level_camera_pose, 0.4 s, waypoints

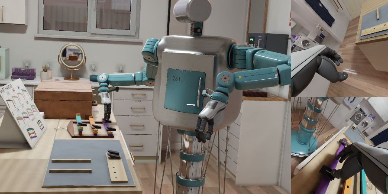R -197 471 2227, 0 100 -1, 19 -1 -98, 35, tips 15 22 124, 24 71 125, 6 72 125. L 236 358 1414, 0 100 -1, 59 0 81, 34, tips 15 -22 124, 23 -72 125, 7 -72 125. Base. Camera 530, 1 15 99, 100 -5 0
R451618807500600499519499402035t500500500i500500500m500500500 L559589604500600499559500581034t500500500i500500500m500500500 B500500500

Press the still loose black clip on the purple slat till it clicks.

R451621807500600499519499402035
